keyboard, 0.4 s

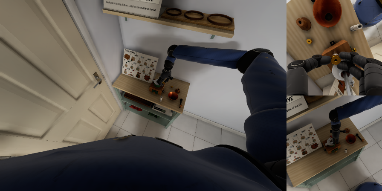R 208 792 628, -1 100 0, -85 -1 -52, 18, tips 0 -20 158, 15 23 160, -15 18 159. Base. Camera 930, 0 86 52, 100 0 0

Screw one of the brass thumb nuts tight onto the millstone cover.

> a4 w1 q42 thumb 0 0 1 index 0 -1 0
